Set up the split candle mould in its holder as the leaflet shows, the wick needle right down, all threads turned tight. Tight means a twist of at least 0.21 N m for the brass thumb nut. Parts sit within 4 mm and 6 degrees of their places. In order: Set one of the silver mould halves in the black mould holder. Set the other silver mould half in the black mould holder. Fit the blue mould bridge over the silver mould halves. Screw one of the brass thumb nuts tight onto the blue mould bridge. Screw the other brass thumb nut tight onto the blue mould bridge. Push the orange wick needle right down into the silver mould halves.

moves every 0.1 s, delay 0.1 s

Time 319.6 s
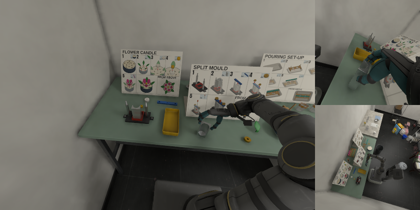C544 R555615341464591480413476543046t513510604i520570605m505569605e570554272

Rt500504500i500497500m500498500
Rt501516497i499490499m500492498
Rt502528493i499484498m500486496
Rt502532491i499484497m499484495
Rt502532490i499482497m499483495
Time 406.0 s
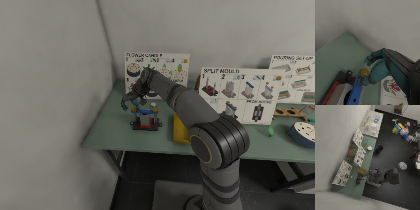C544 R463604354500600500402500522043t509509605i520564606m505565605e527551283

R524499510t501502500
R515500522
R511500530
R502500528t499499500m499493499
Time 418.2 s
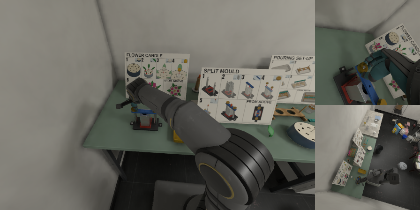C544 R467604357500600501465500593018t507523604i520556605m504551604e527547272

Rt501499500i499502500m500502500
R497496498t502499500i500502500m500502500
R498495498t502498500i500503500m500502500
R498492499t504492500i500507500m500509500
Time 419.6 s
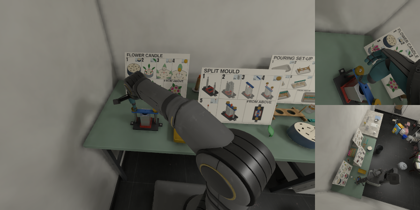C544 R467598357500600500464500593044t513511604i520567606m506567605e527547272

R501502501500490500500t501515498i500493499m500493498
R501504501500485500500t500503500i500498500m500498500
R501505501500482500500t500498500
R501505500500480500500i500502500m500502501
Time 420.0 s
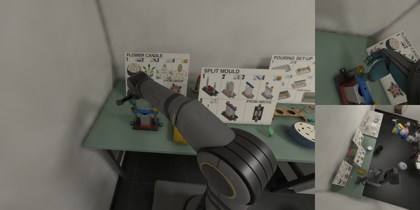C544 R467599357500600500451500587033t513518604i520564605m506563605e528547272

R501505500500479500500
R501505500500479501500
R501505501500479501500
R501505501500480500500
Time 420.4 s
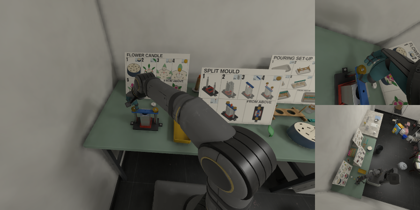C544 R466601357500600500430500572038t513514604i520565605m506564605e529547274

R501505501500480500500
R501505500500481500500
R501505500499483500500
R501503501500486500500
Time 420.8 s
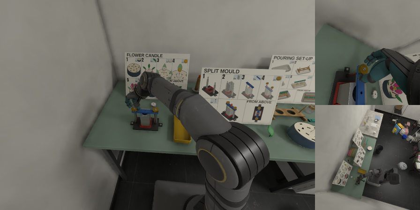C544 R467603357500600500416500554038t513514604i520565605m506564605e528548277

R501503501500489500500
hold
R501500500
hold
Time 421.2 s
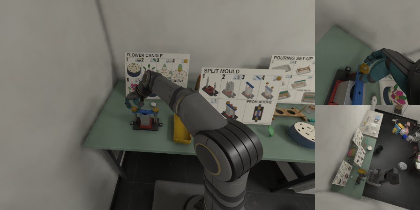C544 R467604357500600500411500546038t513514604i520565605m506564605e528549279

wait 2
Rt500503500i500498500m500497500
Rt500506500i500496500m500495500
R501499500499500500500i500496500m500495500
Rt500505500i500495500m500495500
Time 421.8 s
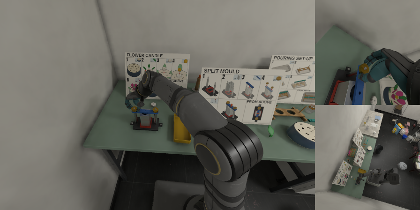C544 R466604357500600500411500546030t513518604i520562605m506560605e528549279

Rt500499500i500496500m500495500
Ri500496500m500495500
Ri500496500m500497500
Ri500496500m500500499
R502500500t500501500i501500500m500498499
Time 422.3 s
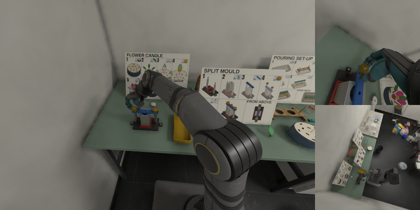C544 R466603357500600500411500546027t513517604i520557605m506557605e528549279

R502500500500501501500t501513498i499495499m499493498
R502500500500506501500t502523494i499490497m499488496
R502500500500513500500t503526491i498487496m499486494
R501499500500518500500
R501499501500520500500t503527490i498485495m500484493
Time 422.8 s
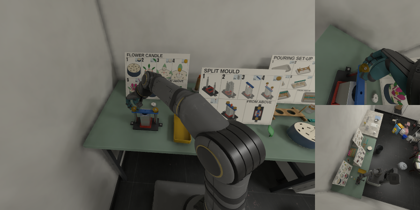C544 R467604357500600499417500556021t511521604i521556605m505555605e528548277

R501499501500520500500t505529489i497484495m500483493
R501499501500521500500
R502499501500521500500t508530488i497486495
R502499501500521500500t510530488m497482492
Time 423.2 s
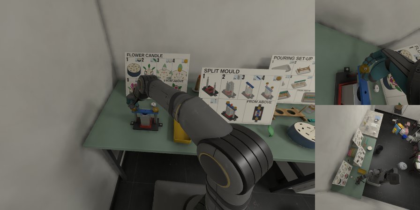C544 R467604357500600499433500575021t508521604i520554605m507555605e528547274

R502499500500520500500
R501499500500520500500
R500499499500520500500t512529488i496485494m501486493
R500499499500520500500
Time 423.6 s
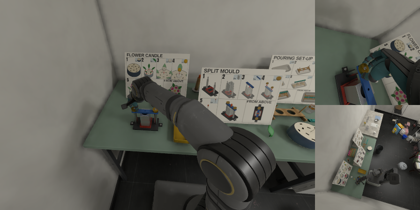C544 R467604357499600499453500588018t506523603i522555605m503552605e528547272

R500499499500514500500
R500499499500508500500
R498499498t515528488i497484494
hold
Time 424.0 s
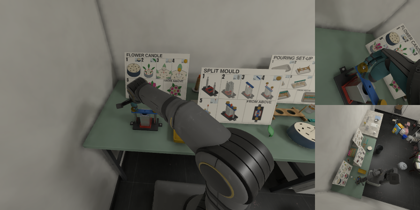C544 R467604357499600500464500593016t507524603i520555605m505550604e527547272

Ri497483494m499490495
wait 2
Rt508515496i499491497m500495498
R496498498t500499500i500499500m501500500
R496497498i500501500m501501500
R497497498t501499500i500501500m501502500
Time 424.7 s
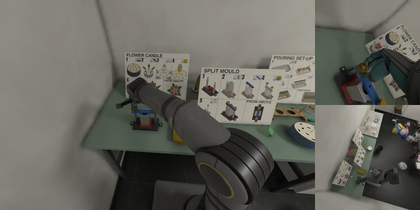C544 R467604357500600500465500594019t507522603i520556605m505551604e527547272

R497496498t502499500i500502500
R497494498t502498500i500502500m500502500
R498492498t504492500i500509500m500510500
R499490499t506489501i500510500m500516500
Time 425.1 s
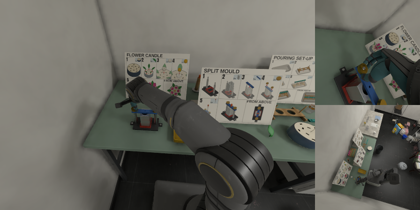C544 R467602357500600500465500594026t507519604i520559605m505555605e527547272

R501488499i500507500m500516500
R501487500t502496501m500507500
R501490500t501500500
Rm500498500
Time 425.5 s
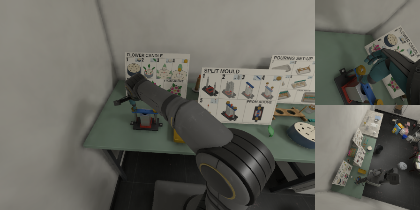C544 R467599357499600500465500593046t512510604i520567605m505570605e527547272

hold
hold
R501501501500495500500t500503500i500497500m500498500
R501502501500490500500t500504500i500498500m500499500
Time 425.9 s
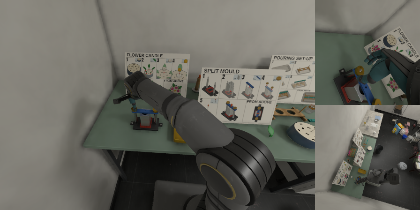C544 R467598357500600500463500593044t513511604i520567605m505568605e527547272

R501504501500485500500t501514498i499493499m500494499
R501504500500482500500t500501500i500499500m500500501
R501505500500480500500t500509499i500495500m500495500
R501505501500479500500t499495501i501502501m500500501
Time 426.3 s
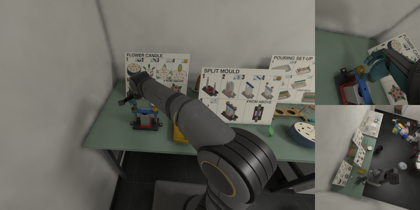C544 R467599357500600500445500584033t513518604i520563605m505565605e528547273

R501506501500479500500i500502500
R501506501500479500500
R501505500500479500500t500497500
R501505500500479500500
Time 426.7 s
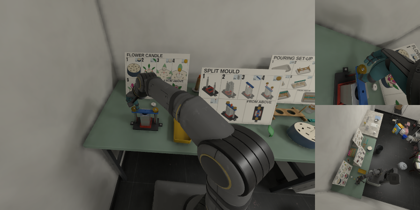C544 R467601357500600500426500567037t512515605i520564605m505564606e528548275

R501505501500481500500
R501504501500483500500
R501503500500486501500
R501502500500490501500
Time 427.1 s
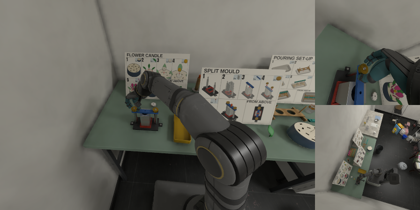C544 R467603357501600500415501552038t512514604i520565605m505564606e528548277

R501501500500494501500
R501500501500497500500
hold
R501500500
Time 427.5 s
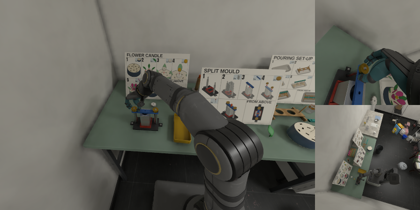C544 R467603357500600500411500545038t512514604i520565605m505564606e528549279

hold
Rt500503500i500497500m500497500
Rt500505500i500495500m500495500
R501500500500501500500m500494500
Rt500505500i500495500m500494500
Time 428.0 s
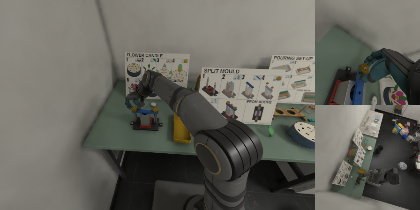C544 R467604357500600500411500545030t512518604i520561605m505560606e528549279

Rt500504500i500495500m500494500
Rt500504500i500495500m500494500
Rt501500500i500499500m500499499
Rt501512497i499495498m500494497
Rt502524493i499489497m500489495
Rt503531487i498485495m499485493
R501499500500501500500t503530488
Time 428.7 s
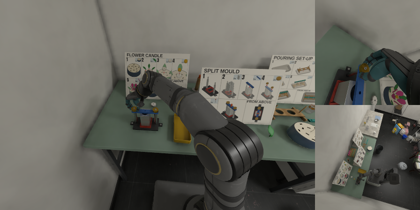C544 R467604357500600500411500546022t513522604i520556605m505555605e528549279

R500499500500507500500t503530488i498484495m499484494
R500499500500513500500
R501499500500518500500m501485494
R501499500500520500500
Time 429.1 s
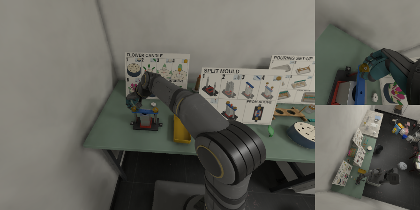C544 R467604357500600500417500556021t511522604i521555605m504555605e528548277

R501499501500520500500
R501499500500520501500t507530487
R501499500500520500500
R502499501500521500500t511530487m498483492
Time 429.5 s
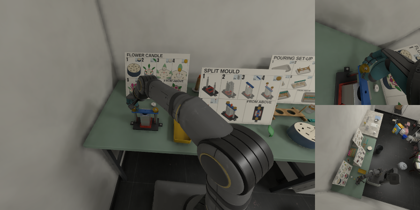C544 R466604357500600500433500574020t507522604i522554605m506556606e529547274

R502499501500521500500
R501499500500521500500
R500499499500521500500t513529488m500485494
R500499499500520500500t514529488i496484494m500486494
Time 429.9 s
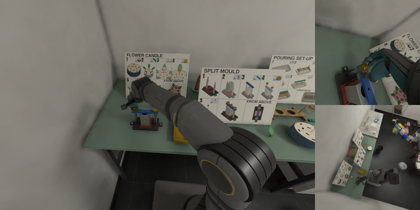C544 R467604357500600500454500589018t506524603i522555605m504554605e528547272

R500499499500514500500
hold
Rt517529488i495484494
hold
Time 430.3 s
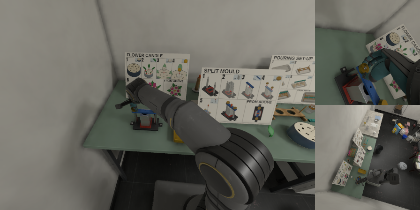C544 R467604357500600500464500593018t505524603i522555605m504553605e527547272

Rt518529487i495483493
Ri497482493m500492496
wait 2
Rt509515495i499490497m500497498
R495498498t500499500i499500500m501500500
R495497498t500499500i499501500m500501500
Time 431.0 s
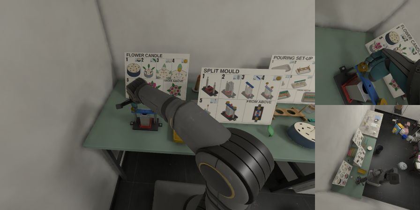C544 R468604357500600500465500594016t508524603i520557605m504550604e527547272

R496496498t501499500i499501500m500501500
R497496498t502499500i500502500m500501500
R497495498t502498500i500503500m500502500
R498492498t504492500i500508500m500510500
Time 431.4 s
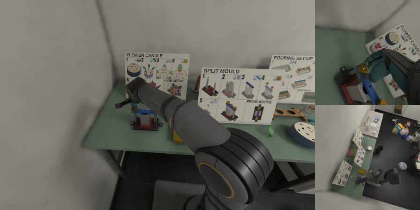C544 R467603357500600500465500594023t507521604i519559605m504553605e527547272

R498490498t506488501i501510500m501516500
R500488499i501507500m502517500
R501487500t503495500i501502499m501508500
R501490501t501500500i501500500m501501500
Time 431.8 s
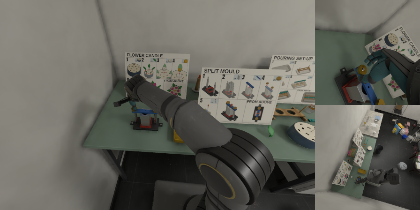C544 R467600357500600500465500594044t512511604i520568606m505567605e527547272

hold
hold
Rm500499500
hold
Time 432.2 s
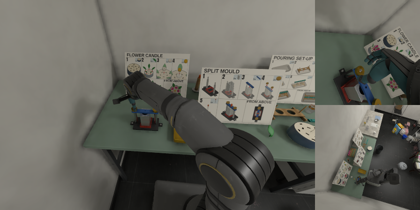C544 R467598357500600500465500594044t513511604i521568605m505568605e527547272

R501500500500499500500t500503500i499497500m500498500
R501501500500495500500t500504500i499498500m500499500
R501502500500490500500t501514498i499493499m500494499
R502503501500485500500t500502500i500499500m500499500
R502504501500482500500t500510498i500494499m500494499
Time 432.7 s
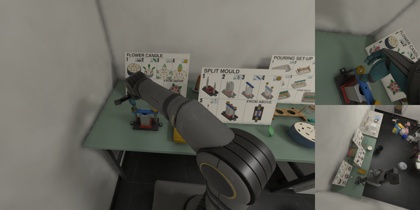C544 R467598357500600500456500590031t513520604i520563605m505564604e528547272

R501505501500480500500t499494501i500502500m500500501
R501505500500480501500
R501506501500479501500m500502501
R501505500500479501500t500497500
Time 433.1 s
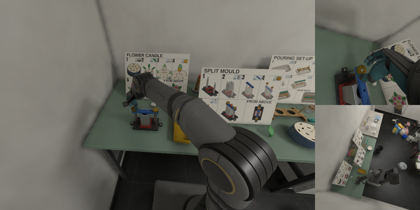C544 R467600357500600500436500576037t512515605i520564605m505564605e529547273

R501505501500479500500
R501505501500480500500
R501505501500481500500
R501504500500483500500
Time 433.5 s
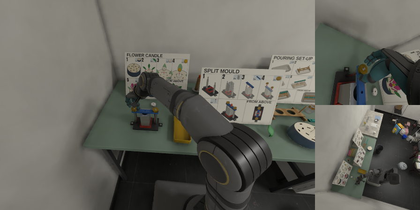C544 R467602357500600500419500559038t512514604i520565605m505564605e529548276

R501503500500486501500e496503506
R501503500500489501500
hold
R501500501500497500500
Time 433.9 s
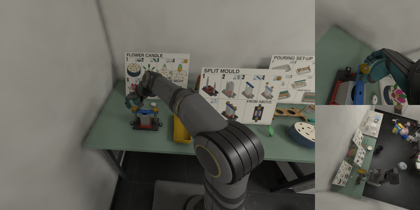C544 R467604357500600500411500546038t512514604i520565605m505564605e527549278

hold
hold
hold
Rt500505500i500496500m500495500
hold
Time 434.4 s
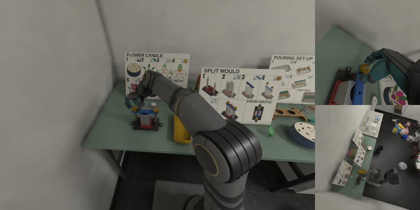C544 R467603357500600500411500546037t512515604i520564605m505564605e527549279

Rt500505500i500496500m500495500
Rt500504500i500496500m500495500
Rt500504500i500496500m500495500
Rt500499500i500496500m500495500
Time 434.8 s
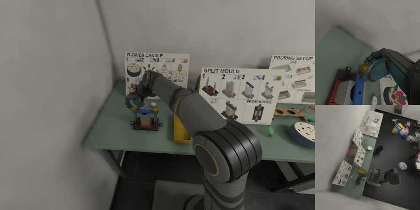C544 R467603357500600500411500546026t513519604i520559605m505557606e527549279

Ri500496500m500499500
Rt500505499i500499500m500497499
Rt502518495i499494498m500492496
R502499500500501500500t503529490i499488496m499486494
R502499500500507500500t503531488i498486495m499485493
R501499500500513500500
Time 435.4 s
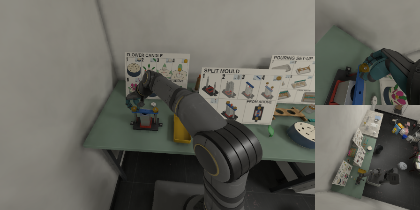C544 R467604357500600500412500547022t513522604i520557605m505555605e527549278

R501499500500518500500t502522493i498489497m500488495
R501499501500520500500
R501499501500521500500t505525492i499488497m500487495
R502499501500521500500t507528489i498487496m499485494
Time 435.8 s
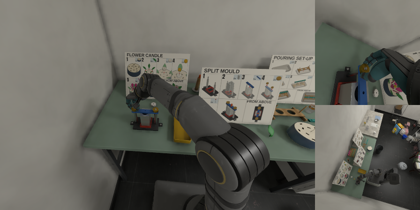C544 R467603357500600500425500566022t509522604i520556605m506556605e528548275

R502499501500521500500t508529488m499484493
R501499500500520500500i498486495
R501499500500520500500t510529488
R500499499500520500500
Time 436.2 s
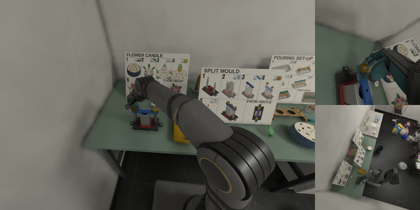C544 R467604357500600500443500582019t508523603i521556605m505554605e528547273

R500499499500521500500
R500499499500520500500t512528489i496486495m499486494
R500499499500514500500
Rt515527489
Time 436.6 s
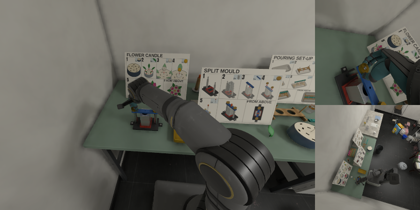C544 R467604357500600500462500593018t505524603i521556605m505554605e527547272

hold
Rt515527488i497484494m500490495
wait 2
R496498498t508514496i499491498m499495498
Rt499500500i501500500m499500500
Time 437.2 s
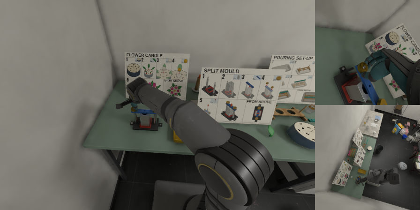C544 R468604357500600500464500593016t508525603i520557605m505551604e526547271

R496497498t500499500i500501500m500501500
R497497498t500499500i500502500m500501500
R498496498t502499500i500502500m500501500
R498495498t502498500i500502500m500502500
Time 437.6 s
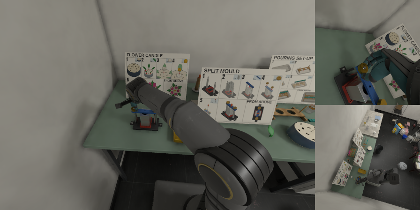C544 R467603357500600500465500594022t506522603i520559605m504554605e527547272

R498492499t504491500i500508500m501510500
R499490499t506487500i500510500m501515499
R501488500t506489500i500507500m501515499
R501487500t503495501i500502500m500506500
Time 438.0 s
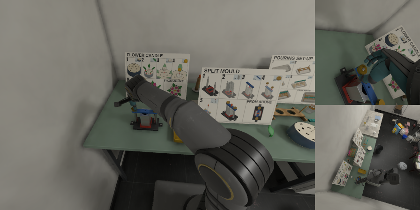C544 R467600357500600500464500593044t511511604i520568605m505568604e527547272

R501490500t501500501m500500501
hold
hold
hold
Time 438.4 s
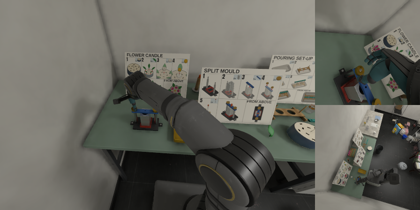C544 R467597357500600500464500593044t512511605i520567605m505568605e527547271

hold
R501501501500496500500t500501500m500499500
R501502501500491500500t501509499i500496500m500496499
R501504501500485500500t500502500i500498500m500498500
R501504501500482500500t500508499i500496499m500496499
R501505501500480500500t500499500i500499500m500499500
